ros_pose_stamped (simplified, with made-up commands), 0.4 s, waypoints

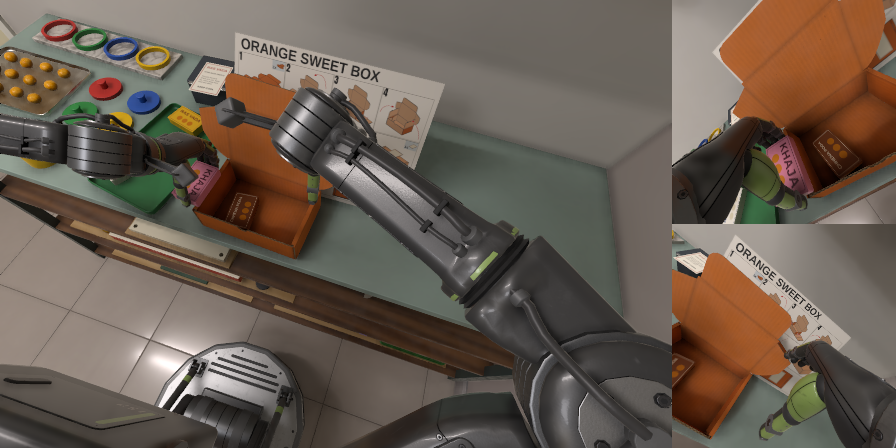R 497 -165 1087, 1 1 -100, 100 -1 1, 96, tips 15 -13 123, 21 105 124, 4 107 125, -12 107 122, -28 101 104. L 471 81 980, 0 0 -100, -100 5 0, 83, tips 15 7 124, 21 -90 125, 4 -91 125, -13 -92 122, -28 -87 109. Base. Camera 184 -249 1510, 46 7 -89, 28 -96 6
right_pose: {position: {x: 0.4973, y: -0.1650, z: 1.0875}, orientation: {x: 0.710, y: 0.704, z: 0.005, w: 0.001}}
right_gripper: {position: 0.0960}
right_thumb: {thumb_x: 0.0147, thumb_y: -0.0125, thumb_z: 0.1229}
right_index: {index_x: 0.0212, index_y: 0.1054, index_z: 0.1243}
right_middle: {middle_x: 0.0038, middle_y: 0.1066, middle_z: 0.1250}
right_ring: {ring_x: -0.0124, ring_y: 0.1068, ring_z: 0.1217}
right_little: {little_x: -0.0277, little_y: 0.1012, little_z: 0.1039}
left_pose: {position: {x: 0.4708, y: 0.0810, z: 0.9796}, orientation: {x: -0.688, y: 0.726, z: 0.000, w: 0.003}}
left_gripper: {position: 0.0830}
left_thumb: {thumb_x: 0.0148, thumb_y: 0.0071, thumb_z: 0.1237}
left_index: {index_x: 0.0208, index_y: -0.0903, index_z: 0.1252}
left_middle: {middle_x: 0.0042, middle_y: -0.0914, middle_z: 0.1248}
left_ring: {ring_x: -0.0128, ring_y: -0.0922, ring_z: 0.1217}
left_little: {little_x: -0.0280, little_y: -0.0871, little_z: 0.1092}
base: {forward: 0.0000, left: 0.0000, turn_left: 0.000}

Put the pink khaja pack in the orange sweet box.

right_pose: {position: {x: 0.4971, y: -0.1658, z: 1.0877}, orientation: {x: 0.710, y: 0.704, z: 0.005, w: 0.001}}
right_index: {index_x: 0.0215, index_y: 0.1058, index_z: 0.1242}
right_middle: {middle_x: 0.0038, middle_y: 0.1067, middle_z: 0.1250}
right_ring: {ring_x: -0.0120, ring_y: 0.1073, ring_z: 0.1213}
right_little: {little_x: -0.0285, little_y: 0.1044, little_z: 0.1017}
left_pose: {position: {x: 0.4760, y: 0.0123, z: 0.9489}, orientation: {x: -0.688, y: 0.726, z: -0.004, w: 0.002}}
left_gripper: {position: 0.0683}
left_thumb: {thumb_x: 0.0143, thumb_y: -0.0086, thumb_z: 0.1257}
left_index: {index_x: 0.0208, index_y: -0.0820, index_z: 0.1254}
left_middle: {middle_x: 0.0043, middle_y: -0.0857, middle_z: 0.1245}
left_ring: {ring_x: -0.0126, ring_y: -0.0903, ring_z: 0.1218}
left_little: {little_x: -0.0279, little_y: -0.0870, little_z: 0.1092}
